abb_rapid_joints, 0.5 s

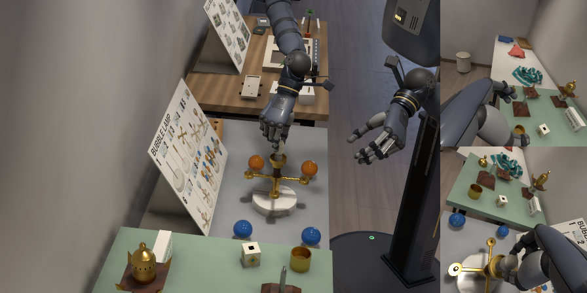R joints 84 12 -111 91 47 -46 65, 533 78 1010, 0 0 -100, 80 60 0, 13, tips 15 26 125, 16 64 126, 6 44 69, -10 41 62, -22 40 55. L joints -6 22 6 141 -8 -82 94, 476 342 1150, 75 -21 -63, -30 -95 -4, 64, tips 15 -7 125, 24 -86 125, 6 -86 125, -10 -40 66, -21 -39 60. Torso joints 866. Camera 1175 1264 1864, -31 -78 -54, -93 36 2
T_ROB_R: MoveAbsJ [83.8,12.2,-110.8,90.8,47.4,-45.6,64.6], vmax, fine, tool0;
T_ROB_R: g_MoveTo 13.1;
T_ROB_R: Set_thumb [14.6,26.0,124.9];
T_ROB_R: Set_index [15.5,64.3,126.1];
T_ROB_R: Set_middle [6.4,44.0,68.8];
T_ROB_R: Set_ring [-9.8,41.5,61.8];
T_ROB_R: Set_little [-22.0,40.4,55.4];
T_ROB_L: MoveAbsJ [-6.1,22.1,6.0,140.9,-8.4,-82.4,94.4], vmax, fine, tool0;
T_ROB_L: g_MoveTo 64.1;
T_ROB_L: Set_thumb [15.1,-7.1,124.5];
T_ROB_L: Set_index [23.8,-86.0,125.4];
T_ROB_L: Set_middle [6.1,-86.4,125.3];
T_ROB_L: Set_ring [-9.8,-39.7,65.5];
T_ROB_L: Set_little [-21.4,-39.4,59.6];
Set_torso [866.0];

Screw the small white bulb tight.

T_ROB_R: MoveAbsJ [83.8,12.2,-110.8,90.7,47.4,-45.6,64.6], vmax, fine, tool0;
T_ROB_R: g_MoveTo 11.6;
T_ROB_R: Set_thumb [-0.2,28.3,124.5];
T_ROB_R: Set_index [29.9,62.4,125.6];
T_ROB_R: Set_middle [6.4,44.0,68.0];
T_ROB_R: Set_ring [-9.9,41.5,61.4];
T_ROB_R: Set_little [-21.6,40.4,55.0];
T_ROB_L: g_MoveTo 64.0;
T_ROB_L: Set_thumb [15.2,-6.9,124.5];
T_ROB_L: Set_index [23.7,-85.9,125.4];
T_ROB_L: Set_middle [6.3,-86.1,125.3];
T_ROB_L: Set_ring [-9.9,-39.8,65.5];
T_ROB_L: Set_little [-21.5,-39.6,59.7];
